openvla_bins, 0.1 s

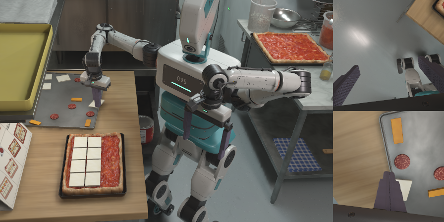R -326 -33 1795, -4 72 69, -94 -26 22, 0. L 121 111 1238, -7 81 59, -77 -41 48, 128. Base. Camera 1114, 7 -81 -59

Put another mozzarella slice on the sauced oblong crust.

126 122 134 124 132 125 80 128 128 128 128 128 128 255 128 128 128
